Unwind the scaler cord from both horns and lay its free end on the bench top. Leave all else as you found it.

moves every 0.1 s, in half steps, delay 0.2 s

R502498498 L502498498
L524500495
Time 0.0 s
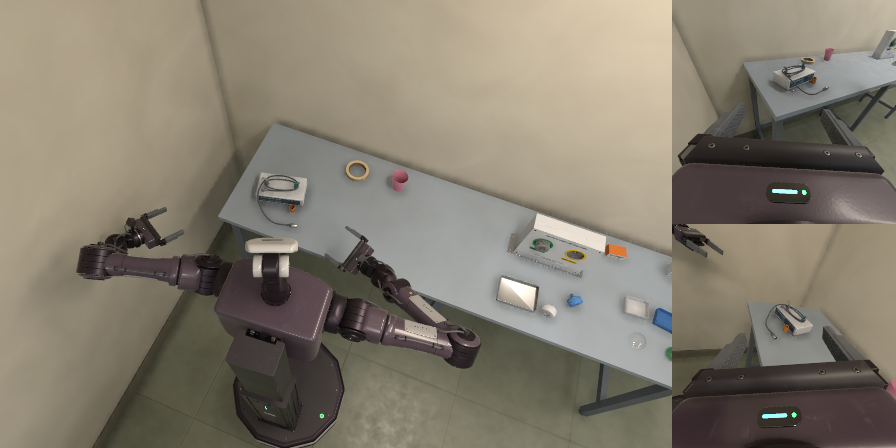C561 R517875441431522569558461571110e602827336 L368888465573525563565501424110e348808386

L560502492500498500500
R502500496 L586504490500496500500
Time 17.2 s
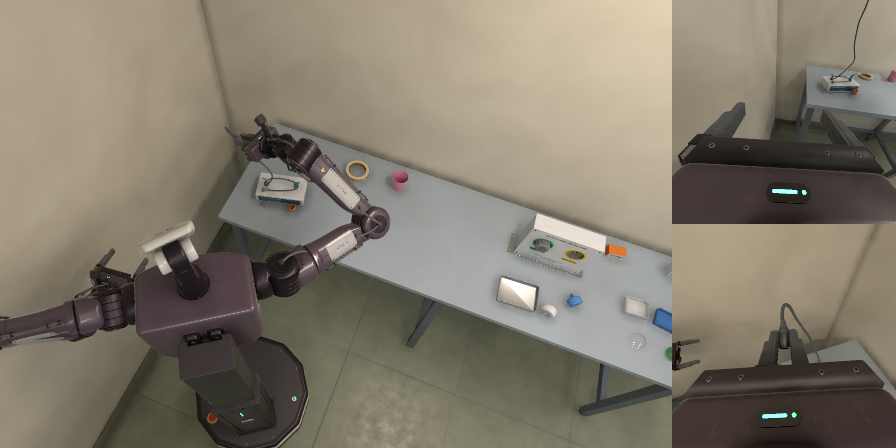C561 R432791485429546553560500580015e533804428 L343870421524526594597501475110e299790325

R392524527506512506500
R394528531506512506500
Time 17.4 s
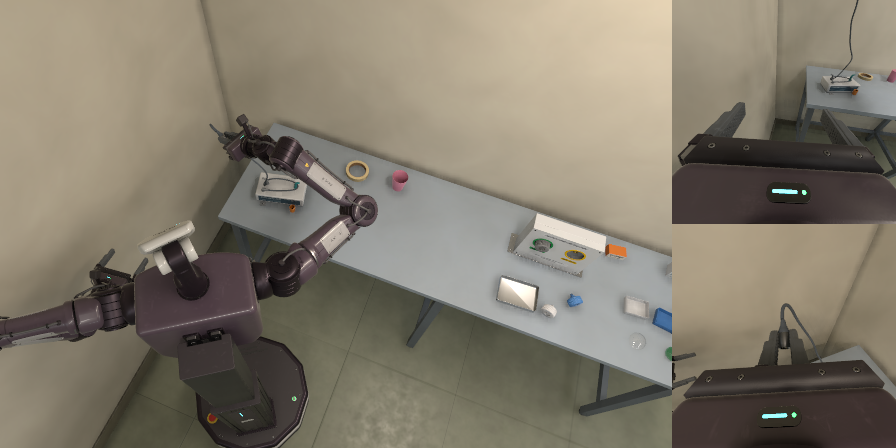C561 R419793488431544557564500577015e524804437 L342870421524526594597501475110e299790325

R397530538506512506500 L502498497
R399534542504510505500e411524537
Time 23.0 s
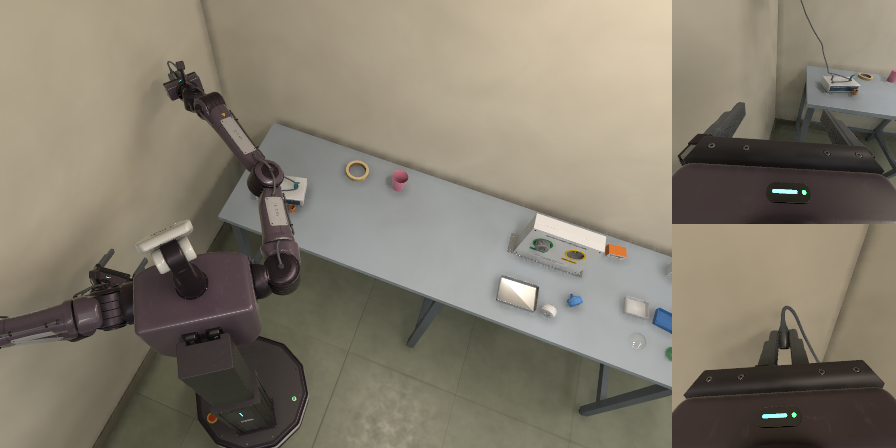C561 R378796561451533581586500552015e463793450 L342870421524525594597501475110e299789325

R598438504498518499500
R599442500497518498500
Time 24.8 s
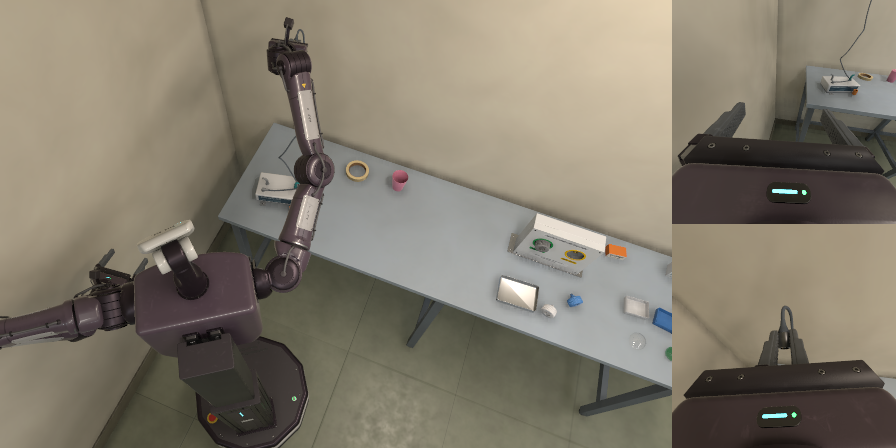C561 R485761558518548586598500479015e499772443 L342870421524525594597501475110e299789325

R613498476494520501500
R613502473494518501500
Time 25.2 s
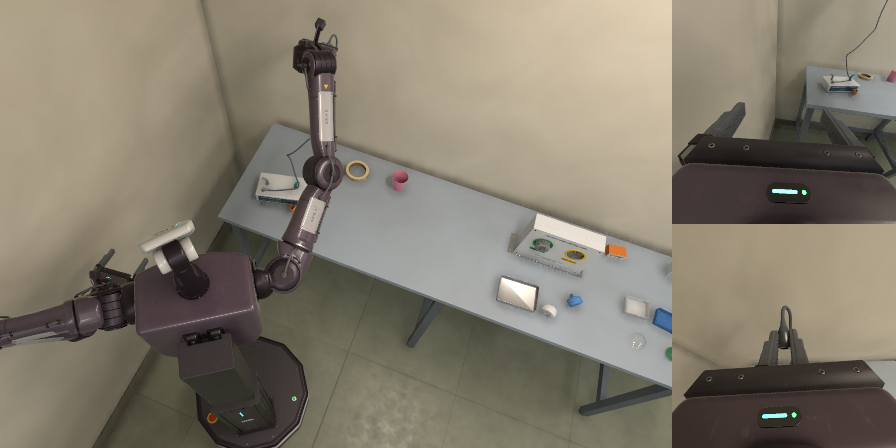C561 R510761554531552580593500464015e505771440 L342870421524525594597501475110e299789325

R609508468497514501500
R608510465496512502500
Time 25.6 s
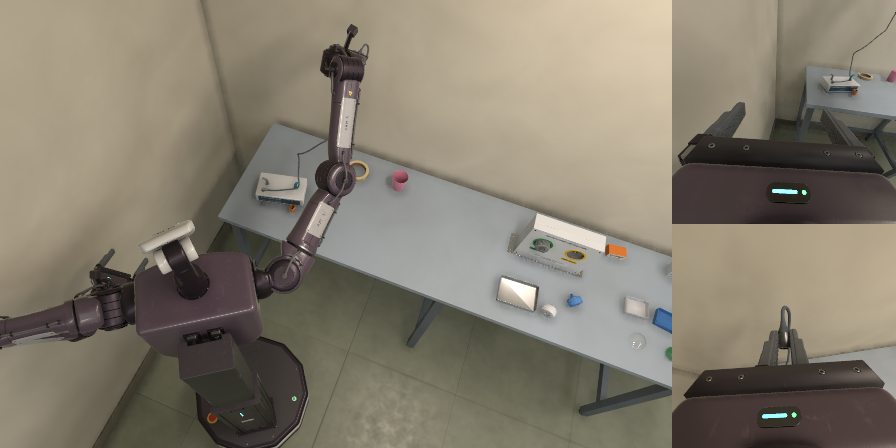C561 R535763547538554575589500454015e514772436 L343870421524526594597501475110e299789325

R601520461497508501500
R600522460497506501500
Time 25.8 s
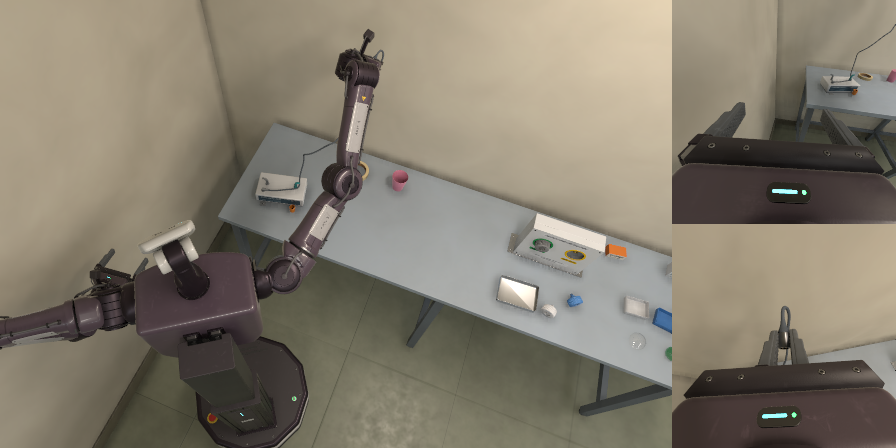C561 R546765543541556572587500451015e519773433 L343870421524526594597501475110e299789325

R599524457497504501500
R597528456497502501500
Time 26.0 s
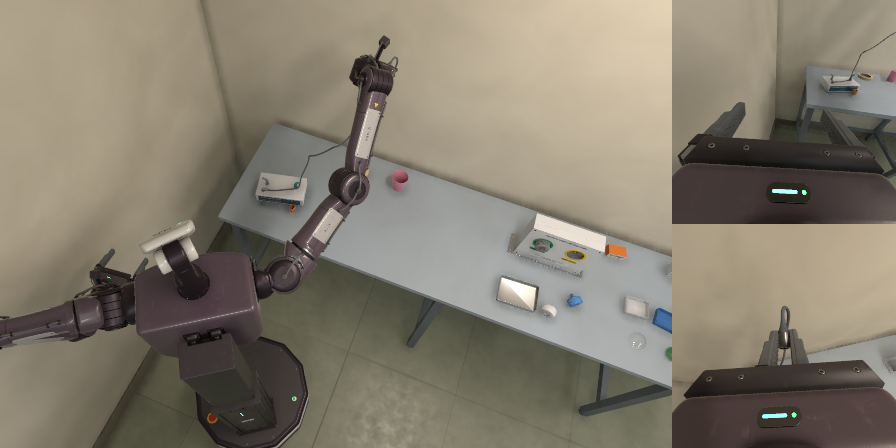C561 R558768539542557571586500449015e524775431 L343870421524526594597501475110e299789325

R594532457499500502500
R591538455499500502500
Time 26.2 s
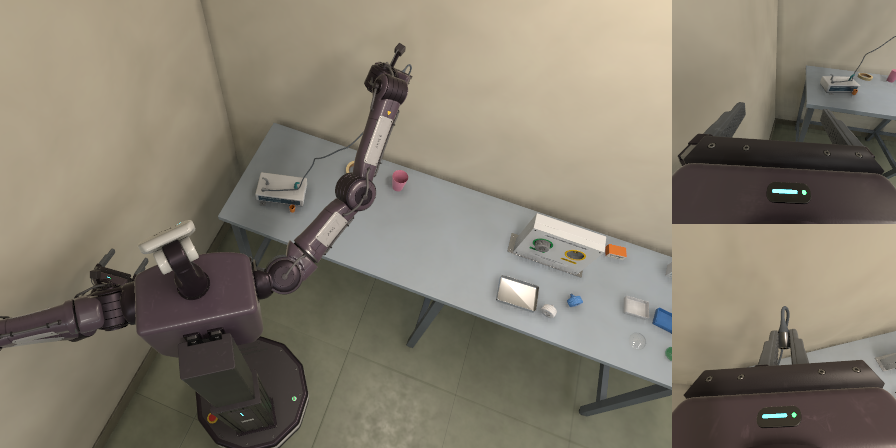C561 R569771535542558570586499448015e528777427 L343870421524526594597501475110e299789325

R589542454499498502500
R585546456
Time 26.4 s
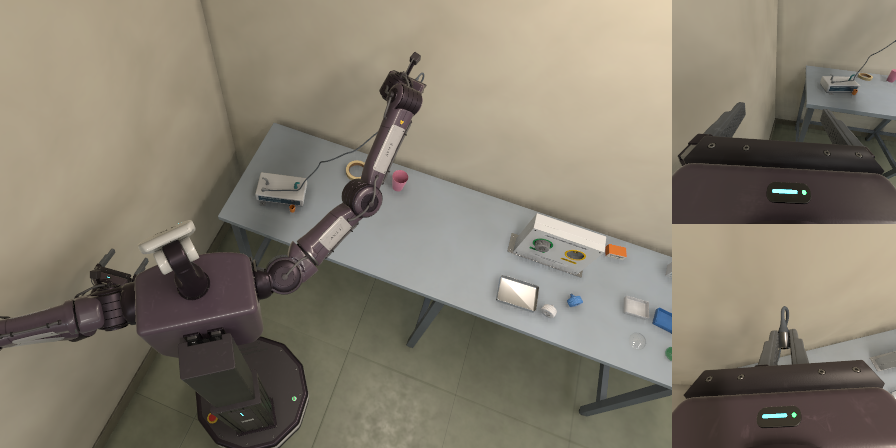C561 R579776530542559569586500449015e533780424 L343870421524526594597501475110e299789325

R581554456497498501500
R577558455497496501500
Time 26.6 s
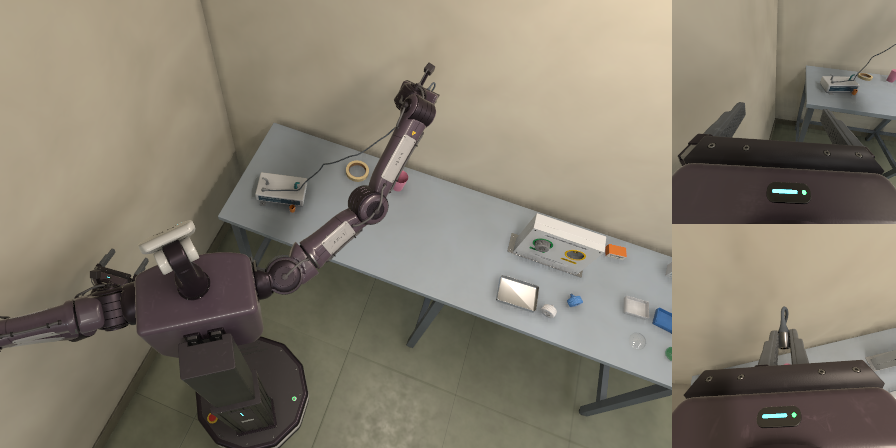C561 R589781525541559570586500449015e537783420 L343870421524526594597501475110e299789325

R572564455500496500500
R569568453500496500500
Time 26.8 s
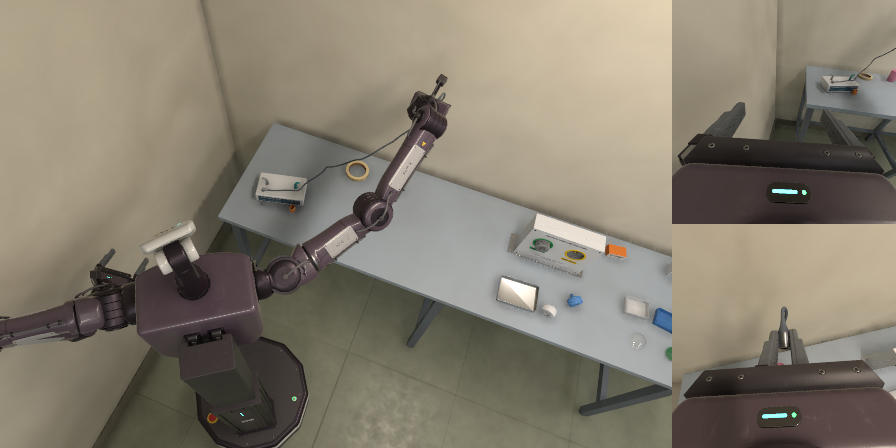C561 R598788521539560569587500451015e540786417 L343870421524526594597501475110e299789325

R563570452497494501500
R559570449497494501500
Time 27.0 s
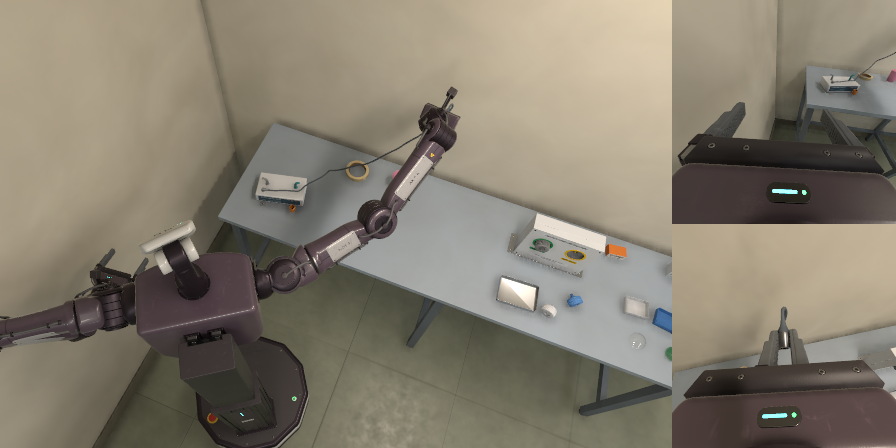C561 R606796516538560570588500452015e543790413 L343870421524526594597501475110e299789325

R557570446500496500500
R554570439500496500500
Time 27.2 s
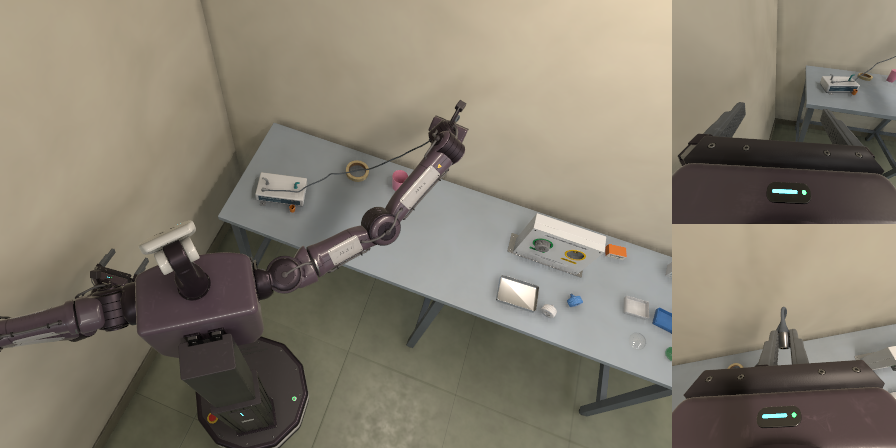C561 R613805511536562570589500454015e546793409 L343870421524526594597501475110e299789325

R552566431499494502500
R548558426499494502500
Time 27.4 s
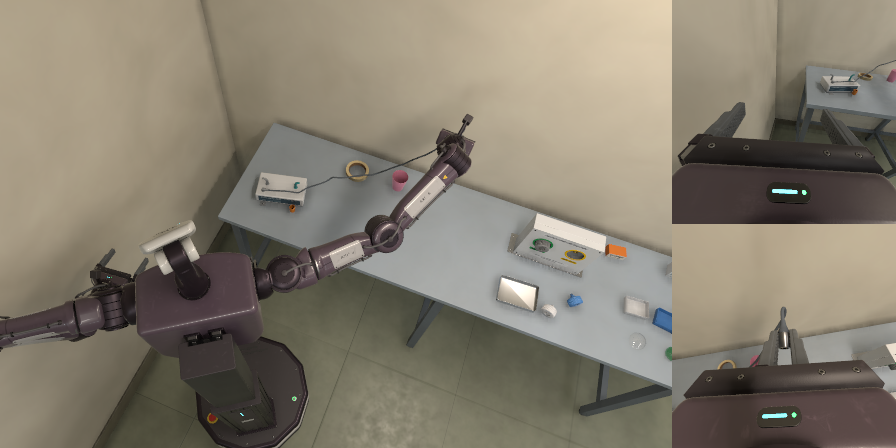C561 R620813504535562570590500456015e548796404 L343870421524526594597501475110e299789325

R541546426497496501500
R530534432
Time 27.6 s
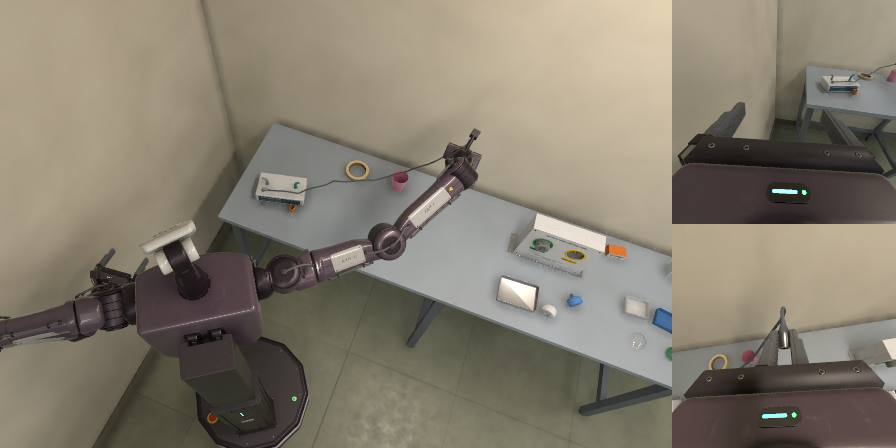C561 R625820497533562571591500458015e550798400 L343870421524526594597501475110e299789325

R514516457
R502502485
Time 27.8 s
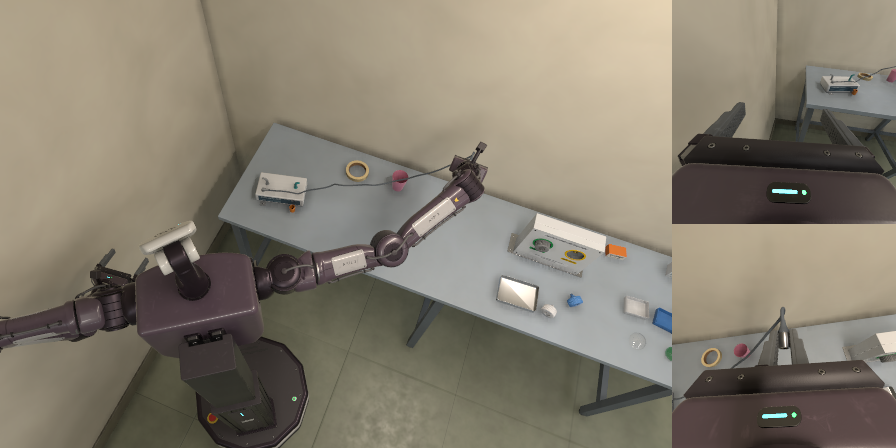C561 R629824489532563571591500459015e551799395 L343870421524526594597501475110e299789325

hold
hold
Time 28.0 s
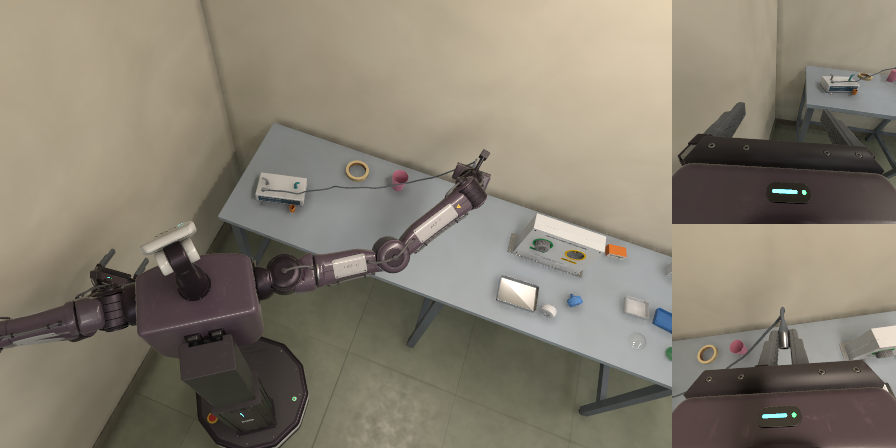C561 R630825487532563571591500459015e551800394 L343870421524526594597501475110e299790325

hold
hold
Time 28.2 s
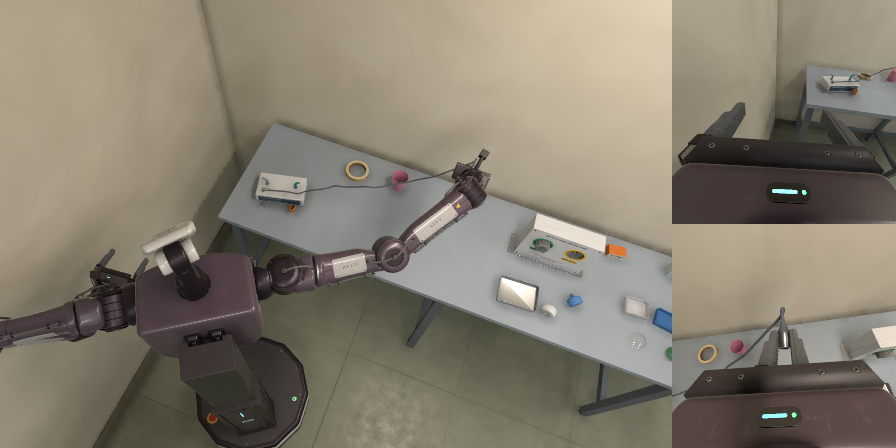C561 R630825488532563570591500459015e551800394 L343870421524526594597501475110e299790325

R497496493
R495494492
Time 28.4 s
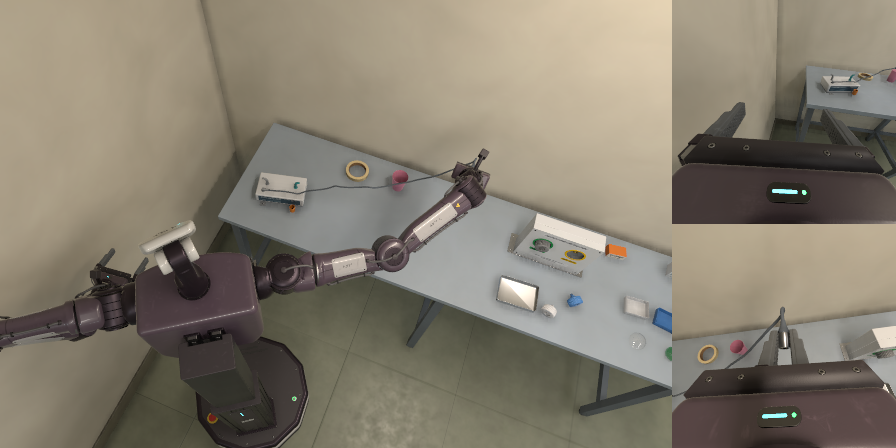C561 R630825488532563570591500459015e551800394 L343870421524526594597501475110e299790325

R494496494
hold
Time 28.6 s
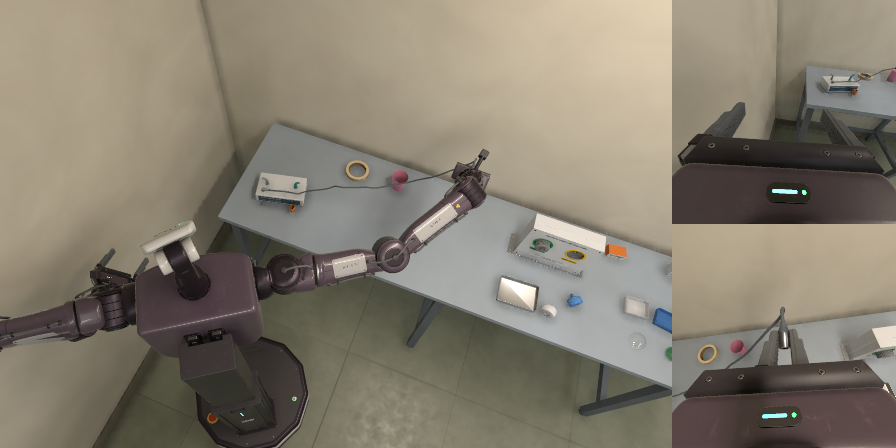C561 R629825487532563570591500459015e552800393 L343870421524526594597501475110e299790325

hold
hold
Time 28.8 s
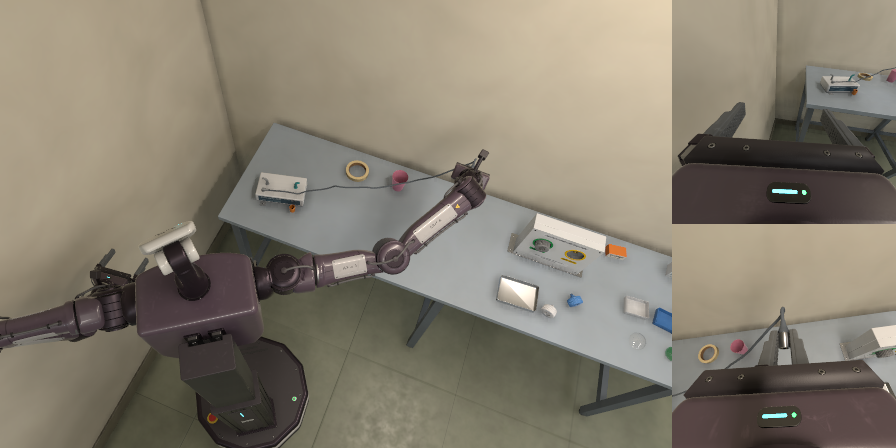C561 R629825487532563570591500459015e552800392 L343870421524526594597501475110e299790325

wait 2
R509504466500498500500
R522512434
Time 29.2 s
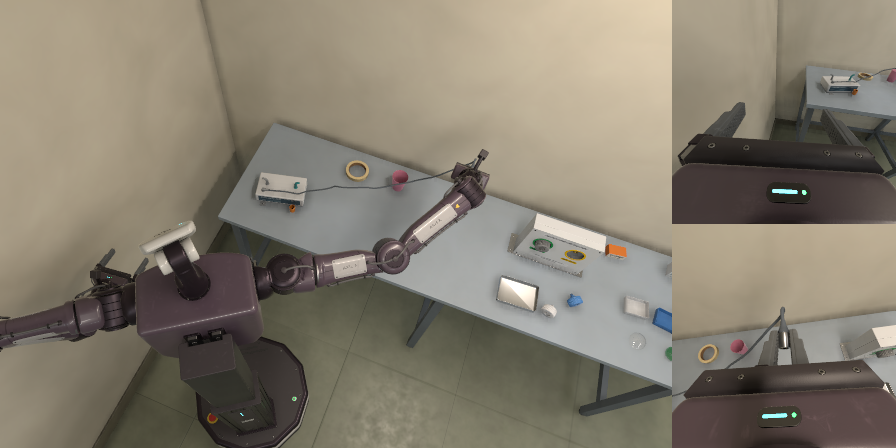C561 R629825487532563570591500459015e552800392 L343870421524526594597501475110e299790325

R528514409499498502500
R527514399e506512464
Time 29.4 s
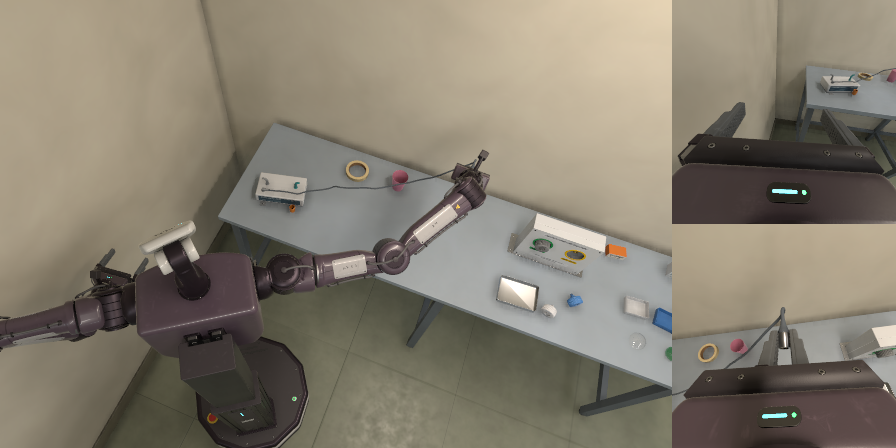C561 R631826483532563570591500459015e553801388 L343870421524526594597501475110e299790325

R525512398497498501500
R522514399497498501500
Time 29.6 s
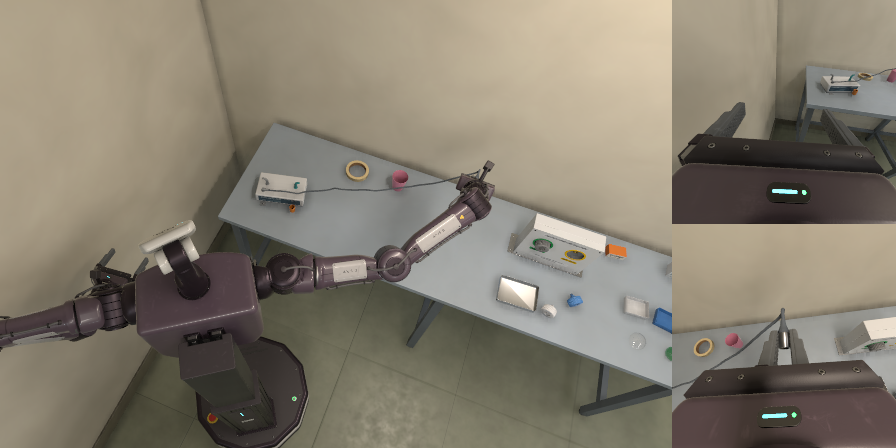C561 R634828472531564570592500460015e553802383 L343870421524526594597501475110e299789325

R518514398
R515518399497500501500
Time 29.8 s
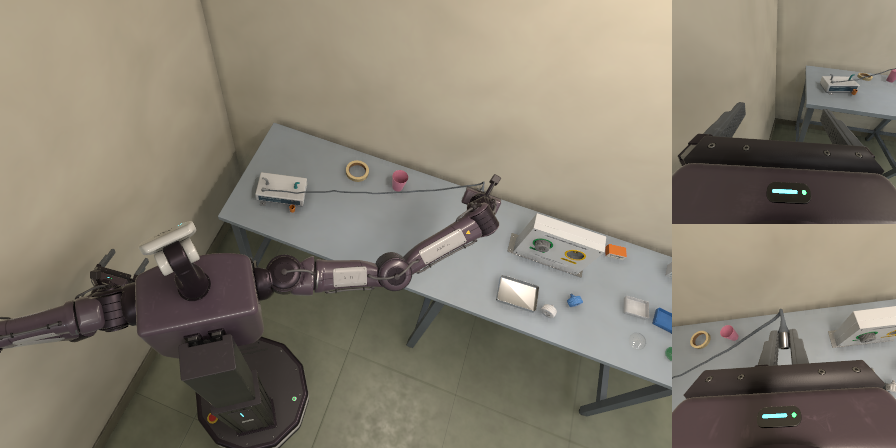C561 R637830461530565570592500461015e553803378 L343870421524526594597501475110e299790325

R511534401
R508550411497502501500
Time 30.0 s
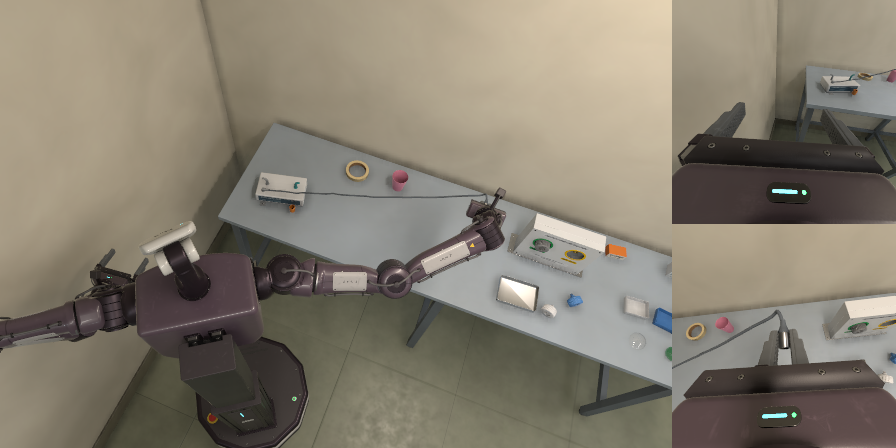C561 R639832450529566570592500461015e553804372 L343870421524526594597501475110e299790325

R501570430e491550457
R492588455497502501500
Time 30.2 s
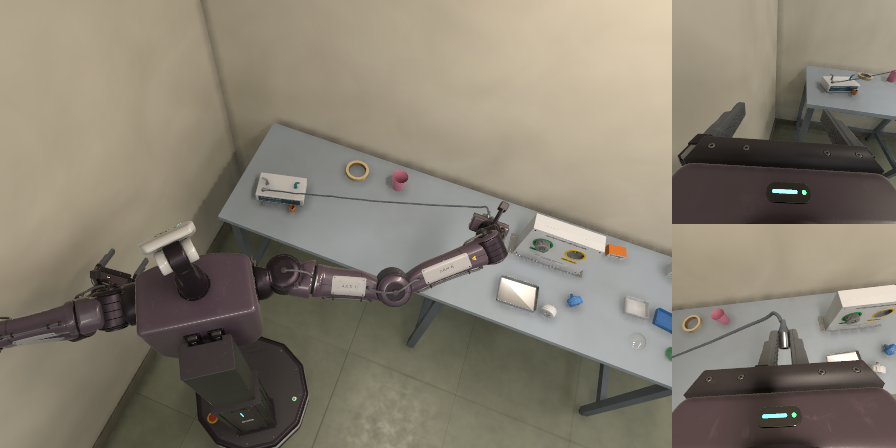C561 R640836440529567569592500462015e552807366 L343870421524526594597501475110e299790325

R485600479497502501500
R479602496497502501500
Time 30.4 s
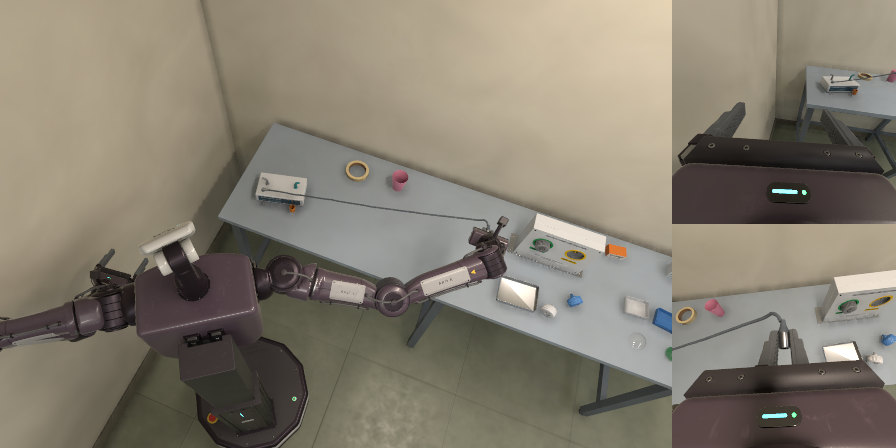C561 R639845433529567568592500461015e551813362 L343870421524526594597501475110e299790325

R476600509499502502500
R473598517499502502500e480558497
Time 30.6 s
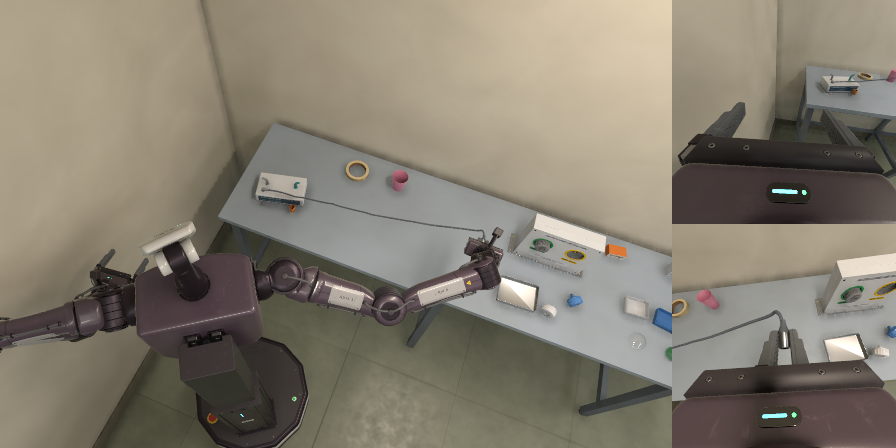C561 R638857432529568567592500461015e549820359 L343870421524526594597501475110e299790325

R472598518497502501500e480558502
R473596521e481550505
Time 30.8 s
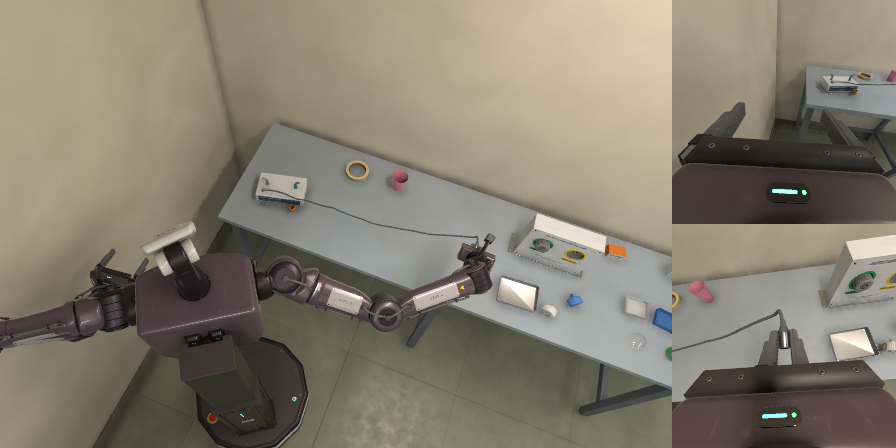C561 R635868433529569566592500460015e547826359 L343870421524526594597501475110e299790325

R472596523e481544507
R472596523500502500500e482542510
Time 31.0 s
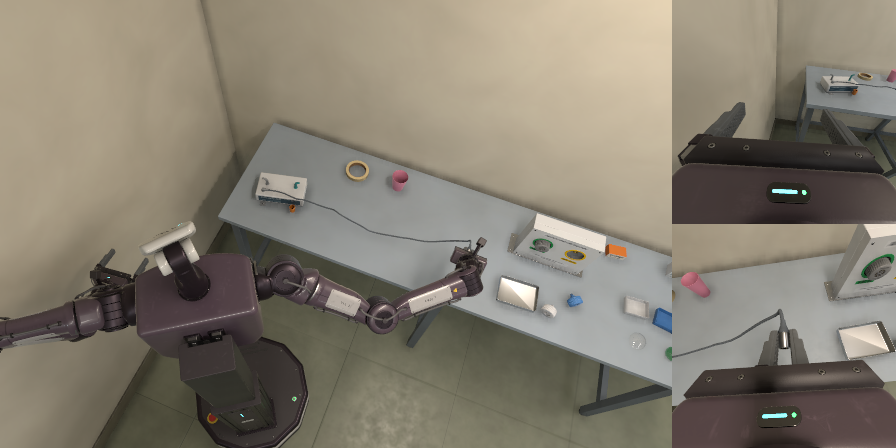C561 R633880436529570565591500459015e545832360 L343870421524526594597501475110e299790325

R473596521e481542516
R471594520e483540520
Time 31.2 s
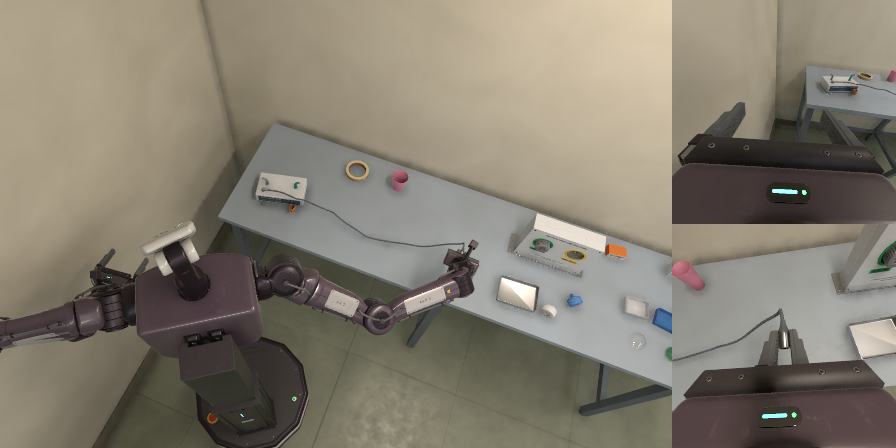C561 R630891439529570565591500459015e543837361 L343870421524526594597501475110e299790325

R472594518e485534524
R473594514497502501500e487530529
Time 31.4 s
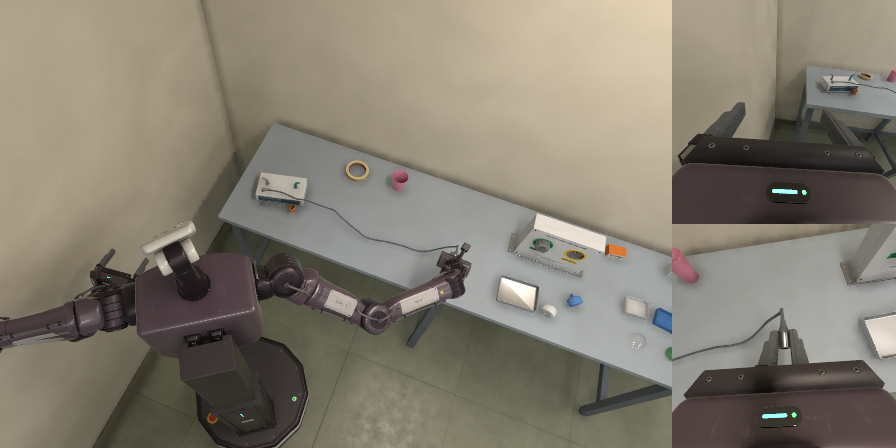C561 R627902441530570565591500459015e540841363 L343870421524526594597501475110e299790325

R476586509e493518526
R481574505500500500500
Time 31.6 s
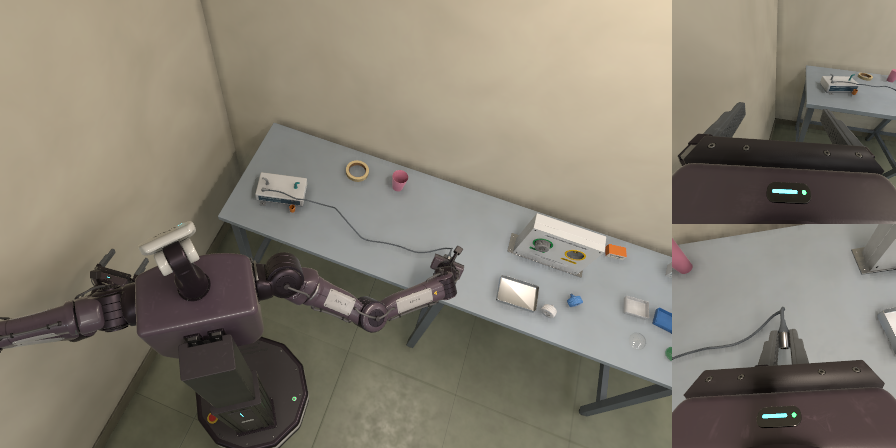C561 R624913443530570565591500458015e539845367 L343870421524526594597501475110e299790325

R488554500
R495538497
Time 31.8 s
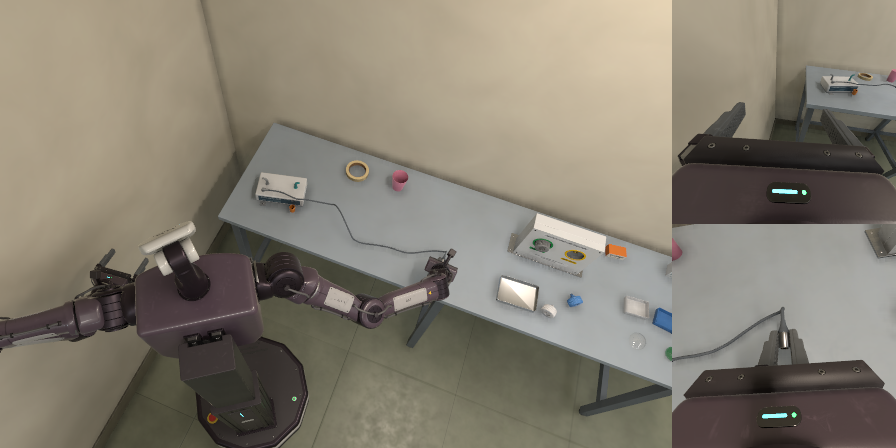C561 R622922445530571564591500458015e538846370 L343870421524526594597501475110e299790325

R498518496
hold
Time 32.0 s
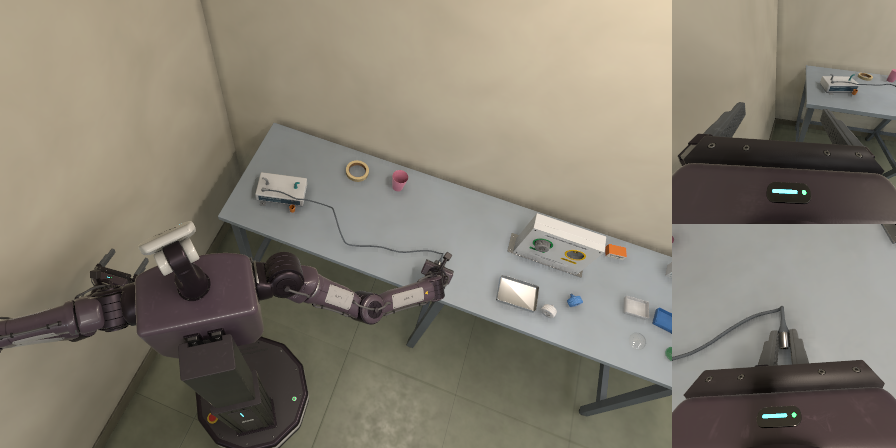C561 R621928445530570564591500458015e538846373 L343870421524526594597501475110e299790325

hold
hold
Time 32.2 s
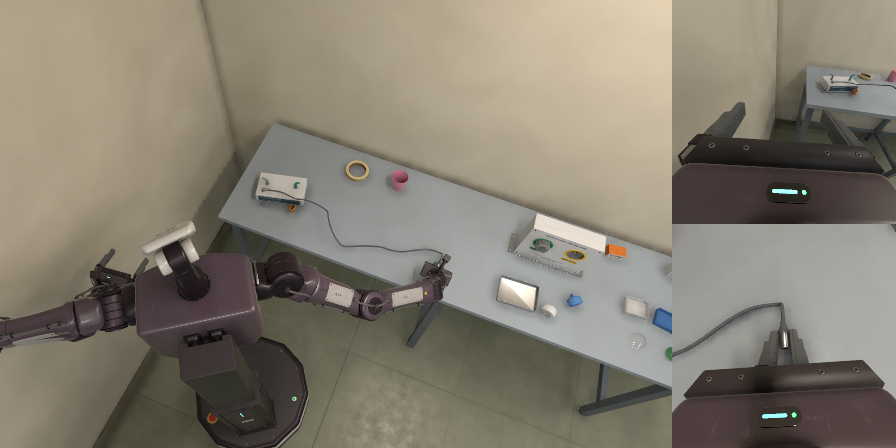C561 R621929445530570564591500458015e538846373 L343870421524526594597501475110e299790325

hold
R499500502
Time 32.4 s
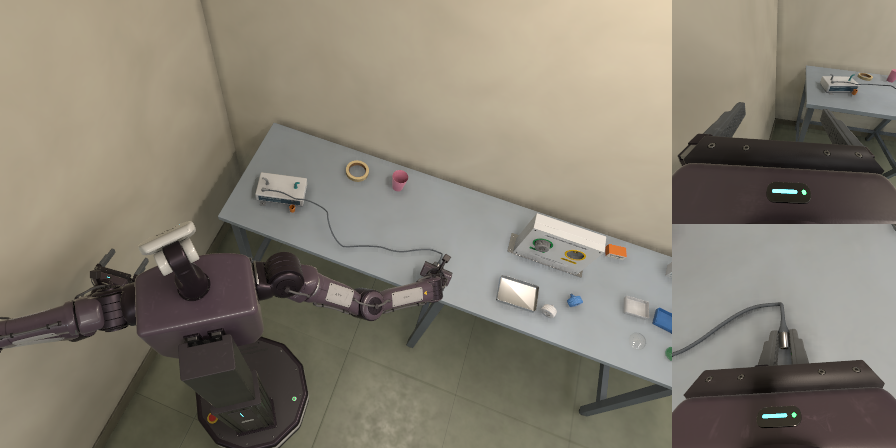C561 R621929445530571564591500458015e538846373 L343870421524526594597501475110e299790325

R499502502
R497500501
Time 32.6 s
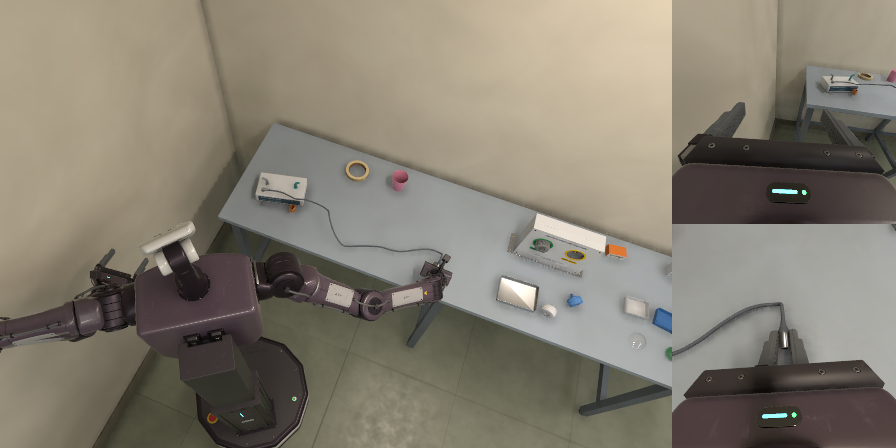C561 R621930445530571564591500458015e538846374 L343870421524526594597501475110e299790325

hold
hold
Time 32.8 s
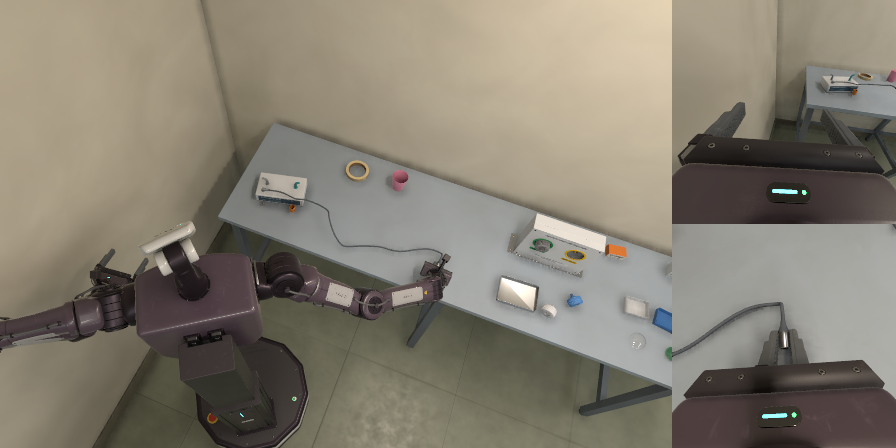C561 R621930445530571564591500458015e538846374 L343870421524526594597501475110e299790325

hold
R498498499500500500535
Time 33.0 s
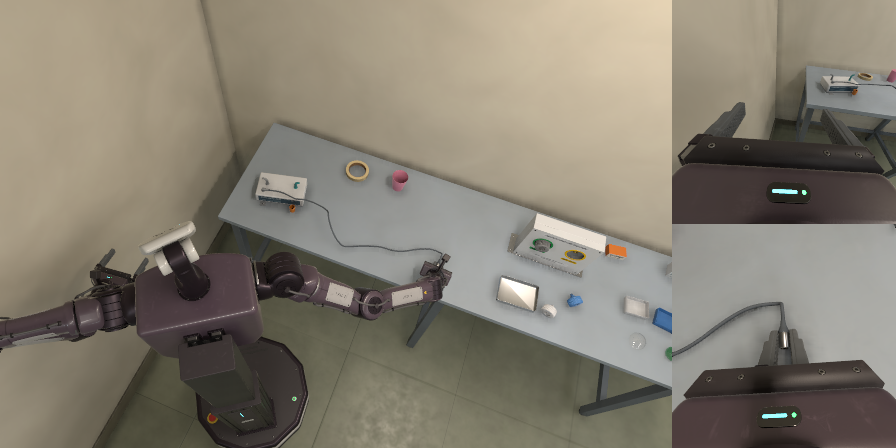C561 R620930445530571564591500458015e538847374 L343870421524526594597501475110e299790325

hold
hold
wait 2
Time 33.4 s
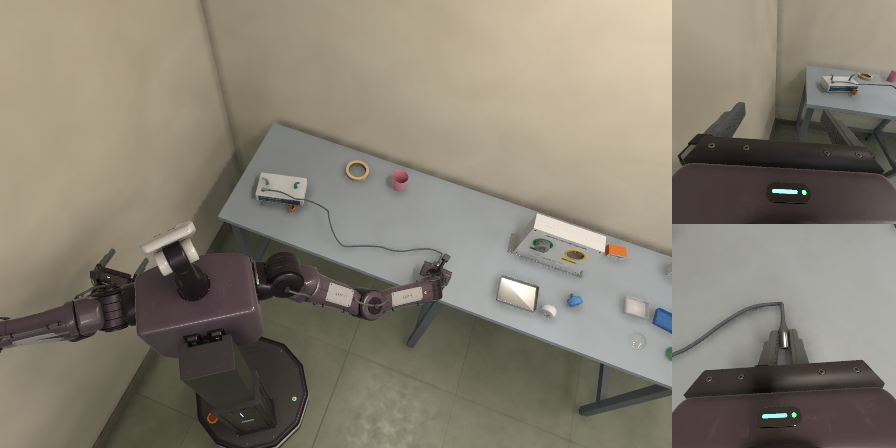C561 R620930445530571564591500458015e538847374 L343870421524526594597501475110e299790325

hold
hold
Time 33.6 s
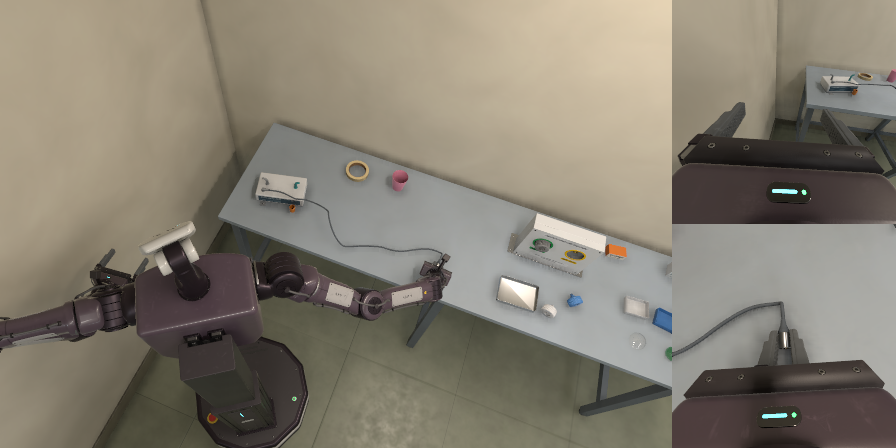C561 R620930445530571564591500458030e538847374 L343870421524526594597501475110e299790325

hold
R499488494
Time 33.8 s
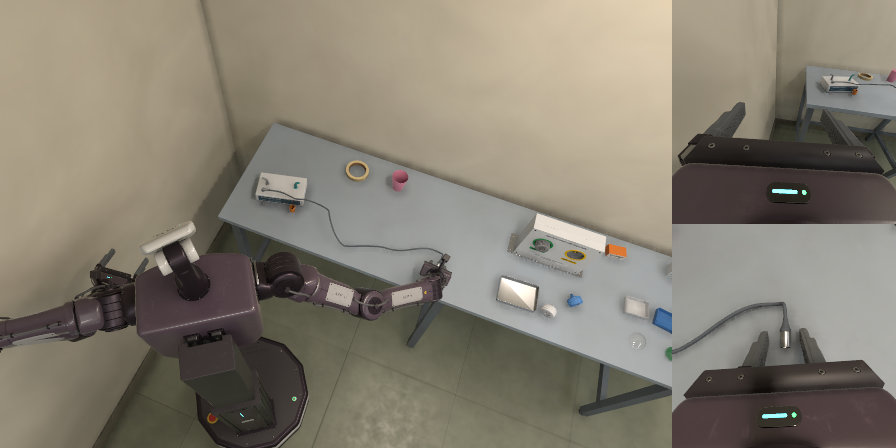C561 R620930445530571564591500458050e538847374 L343870421524526594597501475110e299790325

R496470491
R493452484
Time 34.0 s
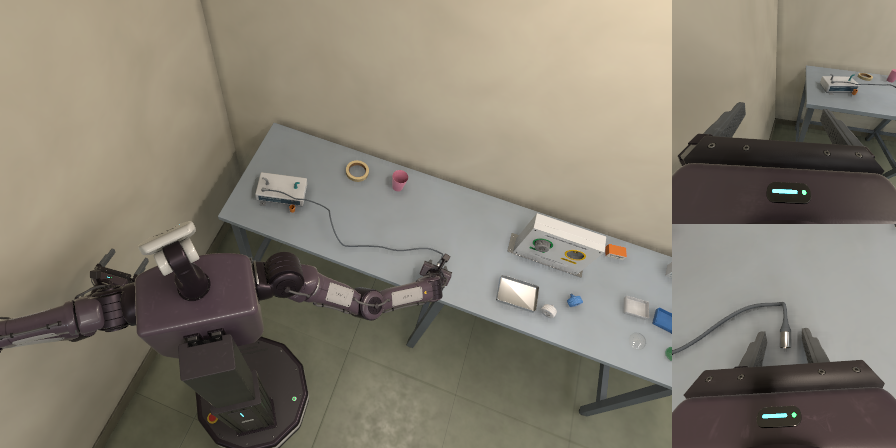C561 R620930445530571564591500458050e538847373 L343870421524526594597501475110e299790325

R489436479
R488426474
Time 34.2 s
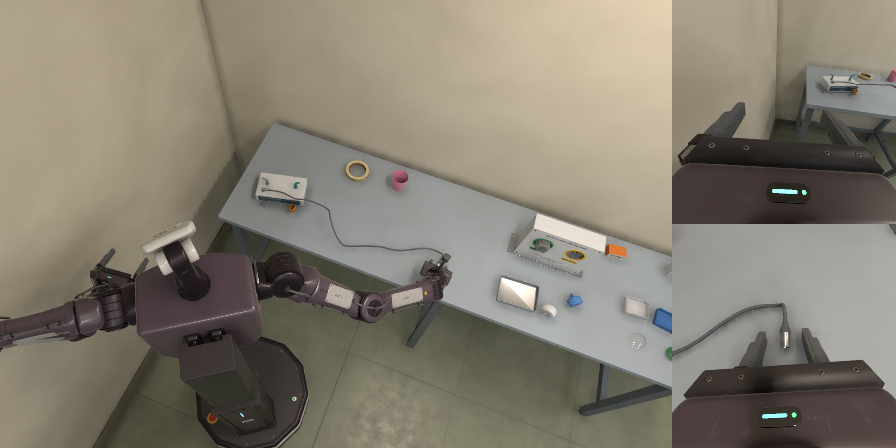C561 R620926444530571564591500458050e537847367 L343870421524526594597501475110e299790325

R487420471e489492442
R487424471e488492450
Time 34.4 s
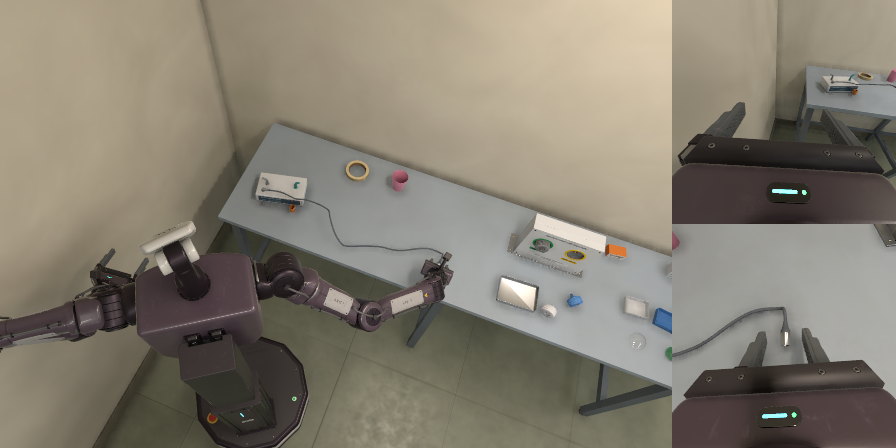C561 R619918442530571564591500458050e536846359 L343870421524526594597501475110e299790325

R488432474e491490457
R488444478e494490468
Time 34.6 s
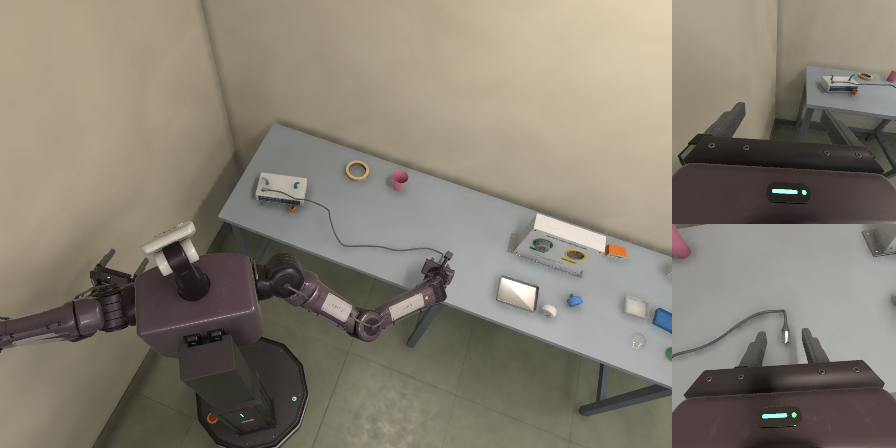C561 R618909438530571564591500458050e535845353 L343870421524525594597501475110e299790325

R490456482e496492476
R495470490
